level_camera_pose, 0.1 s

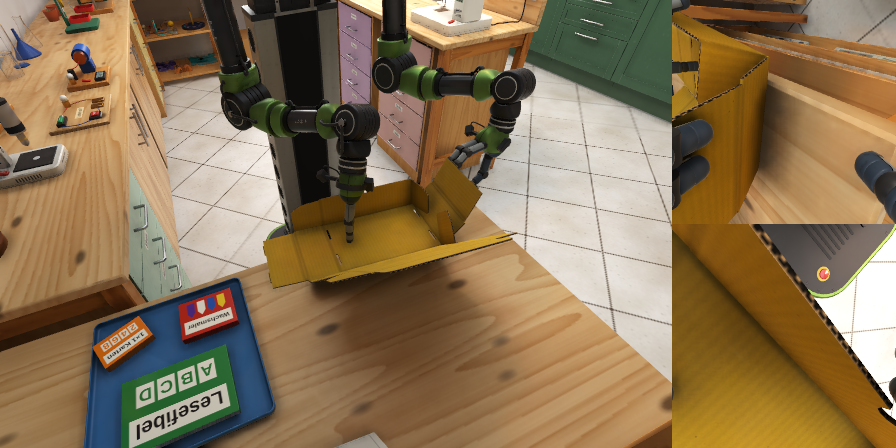R 25 589 664, 9 96 27, 29 -29 91, 126, tips 0 -76 145, 12 73 147, -12 71 148. L 288 555 737, -64 64 -42, 61 76 23, 85, tips 0 52 146, 12 -50 147, -12 -52 146. Base. Camera 1407, -3 69 72, 100 5 0
R506647416509596527529471591126t500500500i500500500m500500500 L572639434436564458561576523085t500500500i500500500m500500500 B500500500

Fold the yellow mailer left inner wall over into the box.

R506650417510594532530466589116t500511504m500500499 L568638423425551458558581496085i500499500m500501500
